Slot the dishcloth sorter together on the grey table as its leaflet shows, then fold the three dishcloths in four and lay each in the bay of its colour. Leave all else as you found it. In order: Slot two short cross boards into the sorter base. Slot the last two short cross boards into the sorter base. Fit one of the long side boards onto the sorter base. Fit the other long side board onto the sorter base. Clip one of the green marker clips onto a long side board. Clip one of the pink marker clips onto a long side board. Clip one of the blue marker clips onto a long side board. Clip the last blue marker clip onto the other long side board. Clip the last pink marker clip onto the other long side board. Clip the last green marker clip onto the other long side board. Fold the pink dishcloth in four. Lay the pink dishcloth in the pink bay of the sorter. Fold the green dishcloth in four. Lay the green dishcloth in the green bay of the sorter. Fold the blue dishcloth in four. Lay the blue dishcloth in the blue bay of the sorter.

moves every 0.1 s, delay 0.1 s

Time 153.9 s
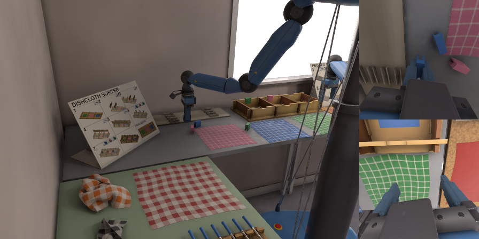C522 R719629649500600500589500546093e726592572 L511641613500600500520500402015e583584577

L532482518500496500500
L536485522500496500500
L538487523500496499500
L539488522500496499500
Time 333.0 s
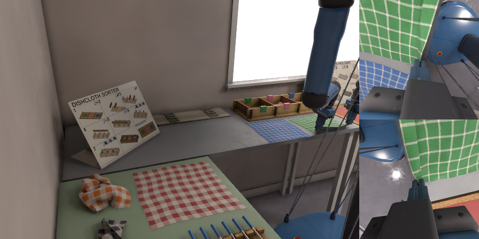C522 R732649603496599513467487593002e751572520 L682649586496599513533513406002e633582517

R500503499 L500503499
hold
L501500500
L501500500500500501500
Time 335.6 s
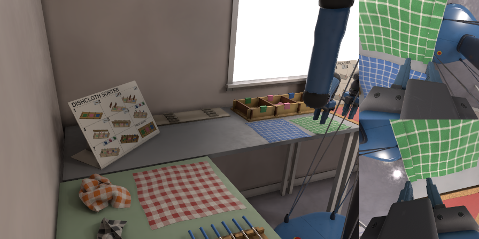C522 R726639610497600508467491594033e753576530 L683639594498600507534508406040e639582524

R479503520495500498508 L502502529496500498500
R482503517495500499500 L502502524496500499500
R486501513496500500500 L502501519497500499500
R491500508498500500500 L501500512498500499500
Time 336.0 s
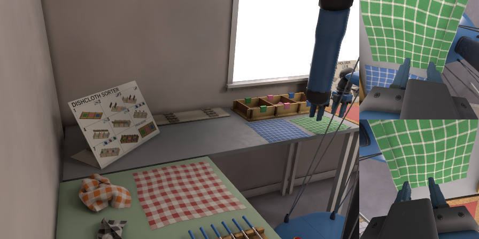C522 R719640617500600502467498594041e750580543 L684640605500600501534501406040e645582535

R495500505 L500500507499500500503
R498500502 L501500503
R499500501500500500500
hold
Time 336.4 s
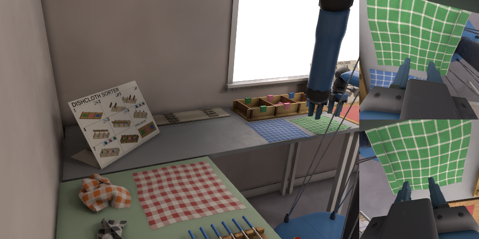C522 R717640619500600500467499594041e749581546 L684640607500600500534500406040e646582537

hold
hold
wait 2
R500502499 L500502500
R500505500 L500505500
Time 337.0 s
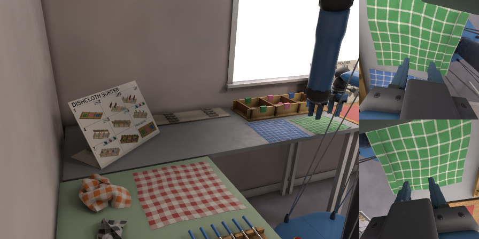C522 R717640619500600500467499594041e749581546 L684640607500600500534500406043e646582537

R499509500499499500500 L499509500500499500500
R499513501 L499513500
R499517501500499500500 L499517500
R500518500 L500518501
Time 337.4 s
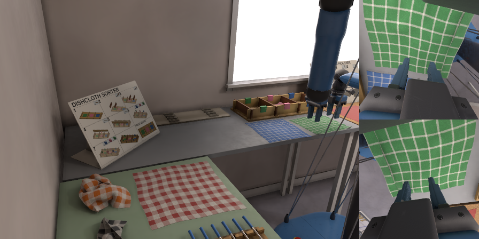C522 R717645619500600500466500594041e749581547 L684645607500600500534500406043e646582537

R500516499 L500516500
R500513500 L500513500
R500508500 L500509500
R500504500 L500505500
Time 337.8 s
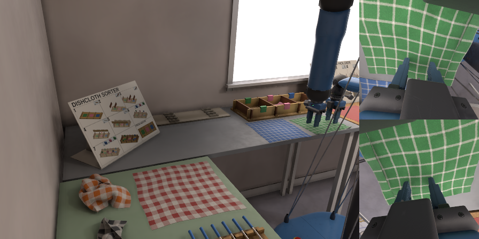C522 R716652619500600500465500594041e749581547 L684652607500600500534500406043e647581538

R500502500
hold
hold
hold
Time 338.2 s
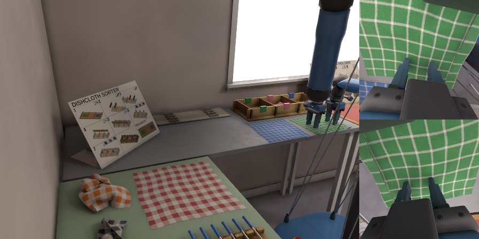C522 R716653619500600500465500594041e749581547 L684653607500600500534500406043e647581538

R500501499 L500501500
L500503500
R500501500 L500503500
L500503500
R500501500 L500503500500500499497
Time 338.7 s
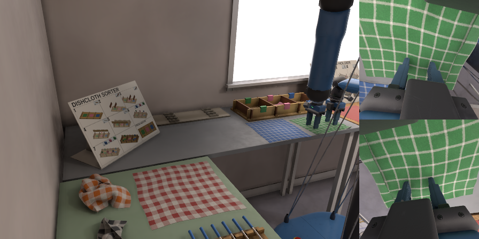C522 R716653619500600500465500594041e749581547 L684654608500600500534500406043e647581538

R500501500500500500496 L500503500500500499504
R500501500 L500503500500500500500
R500501501500500500496
R500502501
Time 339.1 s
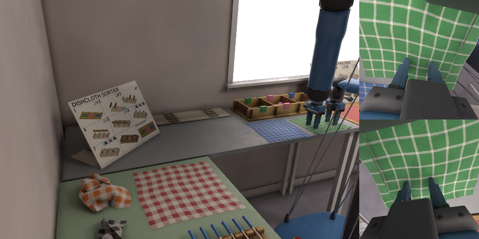C522 R716653619500600500465500594041e749581547 L684654608500600500534500406037e647581538

hold
hold
R500502500500500500495 L500502500500500500505
hold
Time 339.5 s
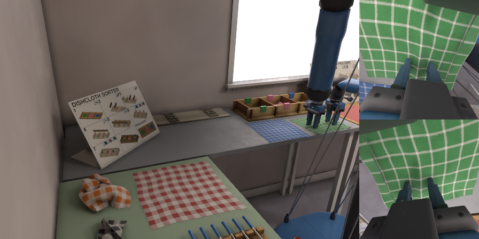C522 R716653619500600500465500594033e749581548 L684654608500600500534500406032e647581538

R500501500500500500496 L500503500500500500496
hold
R500502500500500500496 L499502499500500500496
hold
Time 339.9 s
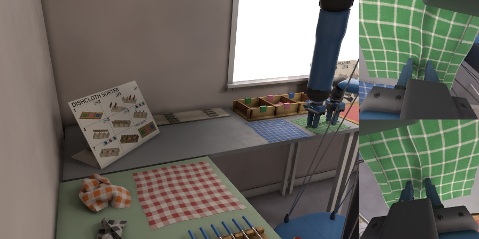C522 R716653619500600500465500594025e749581547 L684654608500600500534500406025e647581538

R500502500500500500495 L500503500500500500496
hold
R500501500500500500496 L500502500500500500495
R500502500
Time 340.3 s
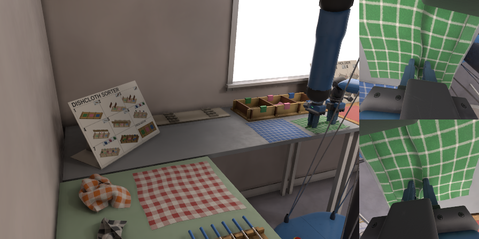C522 R716653619500600500465500594017e749581547 L684654607500600500534500406017e647581538

R500502500499500500496 L499502500500500500496
hold
R500502500500500500496 L500503500500500500496
hold
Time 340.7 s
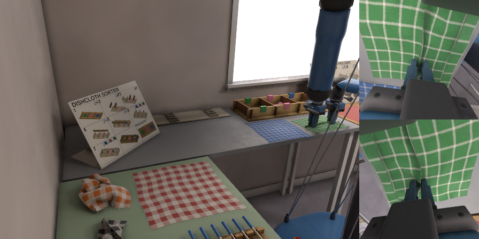C522 R716653619500600500465500594009e749581548 L684654608500600500534500406009e647581538

R500502500500500500497 L499502500500500500497
hold
L500503500499500500495
hold
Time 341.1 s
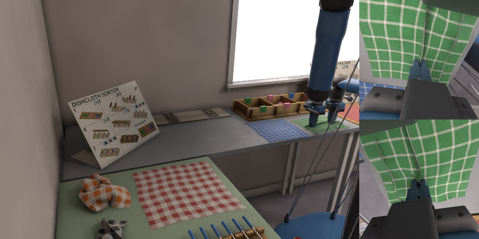C522 R716653619500600500465500594007e749581548 L684654608500600500534500406002e647581538

hold
L500502499
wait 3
L499503499
hold
hold
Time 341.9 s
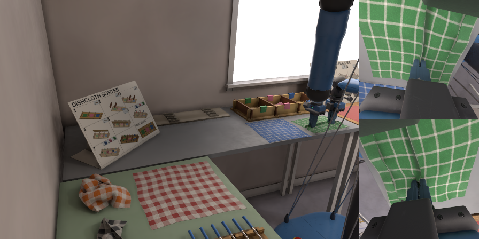C522 R716653619500600500465500594007e749581548 L684654608500600500534500406002e647581538

R501503500
hold
hold
R501502500
hold
hold
hold
hold
hold
hold
hold
R500503500
hold
R501502500
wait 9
R500503500
hold
R501502500
hold
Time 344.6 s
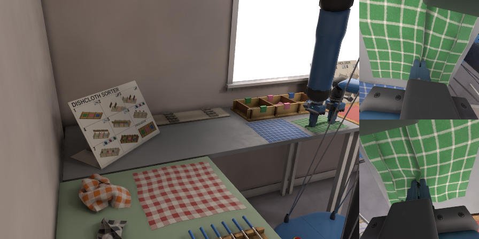C522 R716653619500600500465500594007e749581547 L684654608500600500534500406002e647581538

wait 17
R500500501 L499500500
R500497502 L499497501
R500491503 L499490502
R499485504 L499484503
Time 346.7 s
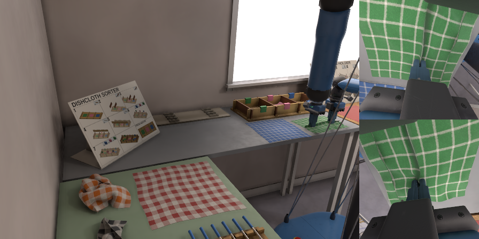C522 R716652620500600500465500594004e748581548 L684653608500600500534500406002e647581538

R498481506500500499495 L498481506
R497480508 L497480508500500501500
R496480511 L496480510
R496481513 L496481512
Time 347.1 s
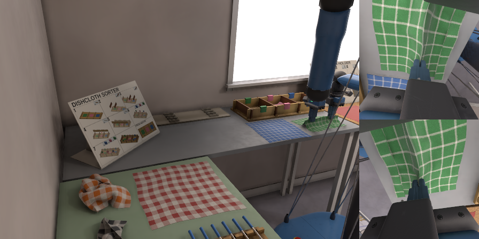C522 R715644623501600500465500594002e747582550 L683644611500600500534500406002e647581540

R495482514 L496482514
R495482514500501500500 L495482515
R495483514 L495483515
R495484515 L495483515
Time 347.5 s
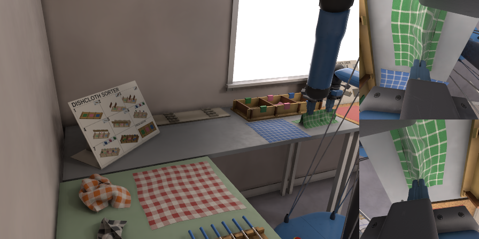C522 R713636629501600500466500594002e744582556 L681636617500600500534500406002e649580545

R494485517 L494485517
R494486518 L494486518
R494487518 L494487519
R494488519 L494488519
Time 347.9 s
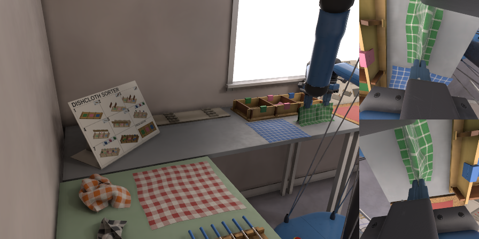C522 R711629636501600500466500594002e741582565 L678629624500600500534500406002e650578551

R494489519 L493489519
R493489520 L493489519501501500500
R493491520 L493491520
R493493520 L493493520
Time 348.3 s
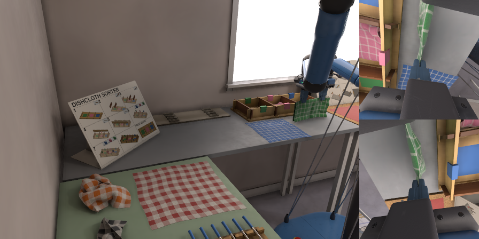C522 R708625645501600500466500594002e737581574 L676625633500600500534500406002e651576559

R494495518 L494495518
R496496514 L496497515
R497498509 L497498509
R498499505 L498498505
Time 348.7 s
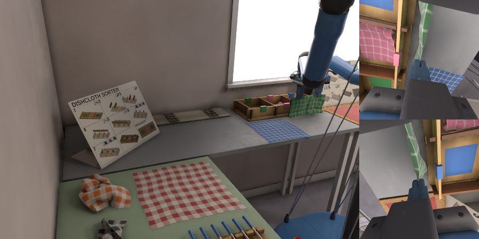C522 R706623652501600500466501594002e735580580 L673623641500600500534500406002e651573564

R499499502
hold
hold
hold
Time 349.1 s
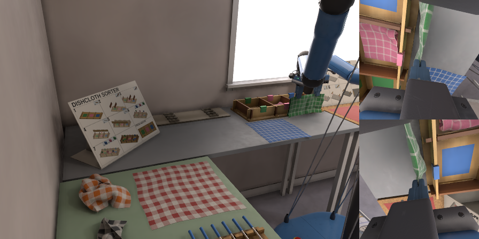C522 R706623653501600500466500594002e735580581 L673623641500600500534500406002e651573565

hold
hold
hold
hold
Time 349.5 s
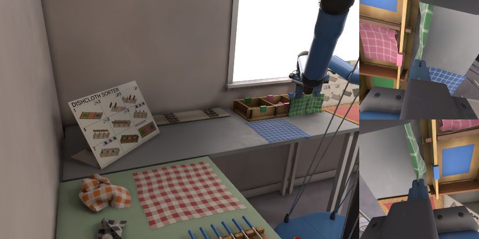C522 R706623653501600500466500594002e735580581 L673623641500600500534500406002e651573565

hold
hold
hold
hold
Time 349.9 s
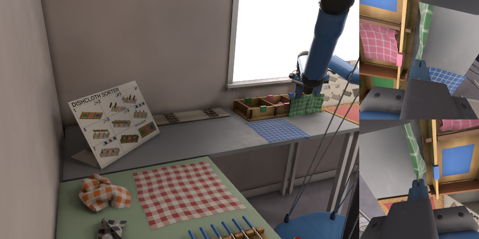C522 R706623653501600500466500594002e735580581 L673623641500600500534500406002e651573565

hold
hold
hold
R501501498 L501501498
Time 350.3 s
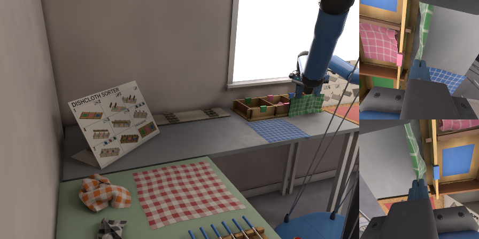C522 R706623653501600500466500594002e735580581 L673623641500600500534500406002e651573565

R501503496501500501500 L502503496501500500500
R502505493503500501500 L503505493502500501500
R504507489504501502500 L504507490504500501500
R505509486505501502500 L505509487505500502500
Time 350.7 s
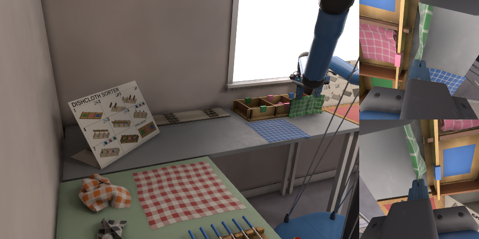C522 R706624651499600503466497594002e737581575 L674624639499600503534503406002e651575560

R505510484505500502500 L505511484505500502500
R506510483506500502500 L506510484505500502500
R506509484506500503500 L506509484506500502500
R506508484506500503500 L506508483507500502500
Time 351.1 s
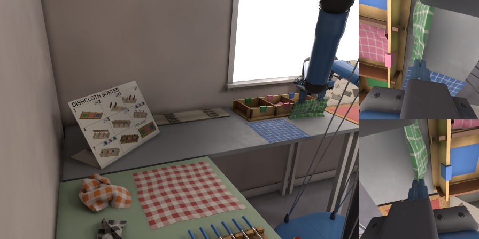C522 R709629644496599511467489594002e742582563 L676629633496599510533511406002e650578551

R506508483507500502500 L506508483507500502500
R506508483507500502500 L506508484506500502500
R506509484507500503500 L506509485506500502500
R505511485507500503500 L506511485507500503500
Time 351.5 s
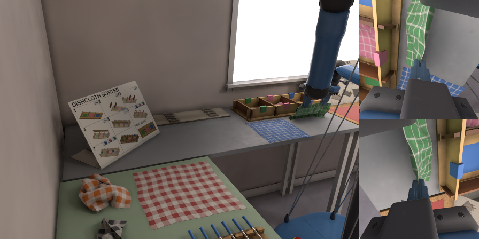C522 R711632637493598521468478592002e747581550 L679633625493598520533521408002e648581541

R505512485507500502500 L505512486507500503500
R505513486507500502500 L505513487507500502500
R505513487507500503500 L505513487507500502500
R505514488507500503500 L504514488507500502500
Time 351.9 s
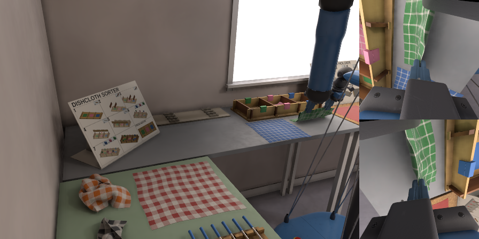C522 R713638631489595531469468589002e753579538 L681638619489595531532532411002e645582533

R504516489507500503500 L503516489507500502500
R503517490506500502500 L503517490506500502500
R503516491505500502500 L503516491505501502500
R503514493 L503514493
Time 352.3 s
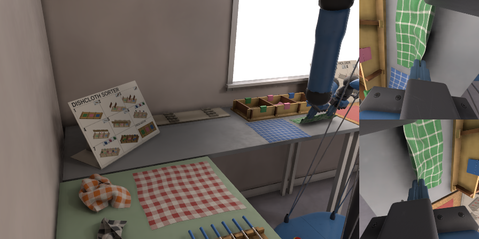C522 R715645626486591540470458586002e756576531 L683645615486591540531542415002e642582528

R503512494 L502512495
R501508497501500500500 L501508497
R501505498 L501505498
hold
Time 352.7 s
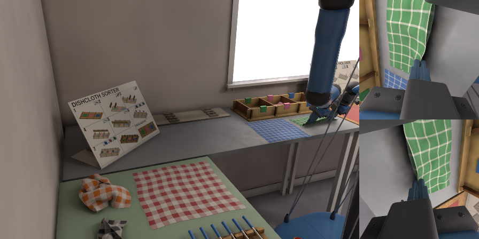C522 R716650624485590542470456585002e757575530 L683650613486590541530543415002e642582528

hold
hold
hold
R499499500500500500510 L500499500500499501510
R499499500500500500522 L500498499501499501522
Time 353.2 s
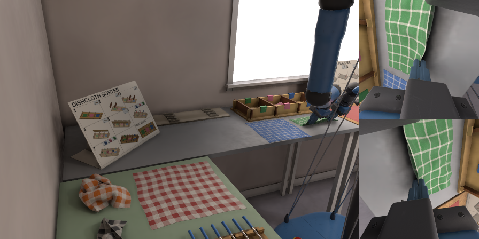C522 R716650624485590542470456585002e757575530 L683650612486590541530543415002e642582528

R500498500 L500497499
R500496500499500499528 L500497499500500500524
L500497499500500500500
R500498500
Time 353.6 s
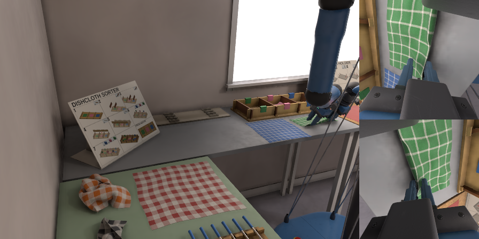C522 R716649624486590541470457585028e757575530 L683649612485590541530544415030e642582527

hold
hold
hold
R500499500 L500495500499500500500
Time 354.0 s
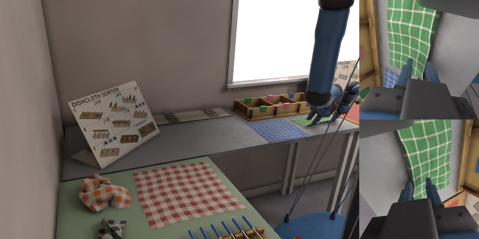C522 R716649624486590541470457585030e757575530 L683649612485590541530544416030e642582527

R500497500 L500490500497500499500
R501494500499499500500 L501483501494500497500
R502493500497499499500 L501479502491499496500
R502491501497500499500 L501481505492494495500
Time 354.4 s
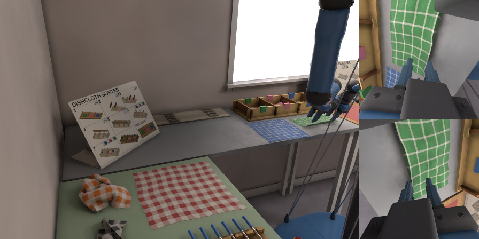C522 R716646624486591539469459586030e757575530 L684642612488593534532536412030e643582529

R502490502497500499500 L501487507495489495500
R503490502496500499500 L502491508496486495500
R503490502496500499500 L502494507496486495500
R503491503497500499500 L502495508496486495500
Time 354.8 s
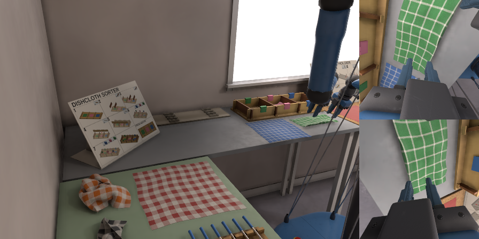C522 R717642624487593534469464588030e755576531 L684637616490596525551526418030e646582534

R504492504497500498503 L502495508496486495500
R505494504496500498500 L502494508496486495500
R505495505496500499504 L502494507496486495500
R505496506496500499500 L502495507496486496500
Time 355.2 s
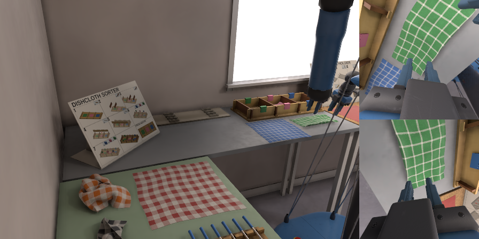C522 R719639626489595529468469589034e752577534 L685635619493598517569517430030e649581540

R505496507496500498500 L503496507496486496503
R506496507496500498500 L504497506498486497500
R506497507496500498504 L505499504499486498505
R506497507496500499500 L505499503499485498500
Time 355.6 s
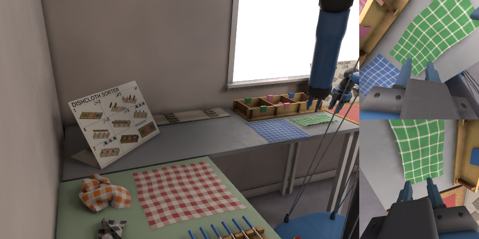C522 R722638629491597523467475591038e749579539 L687634621495599512583511446035e651580545

R507497506496500499500 L504499503498485498500
R506497507496500498500 L504500503498485498500
R506497507496500498503 L505500503499485498504
R506497508497500498500 L505500503499485499500
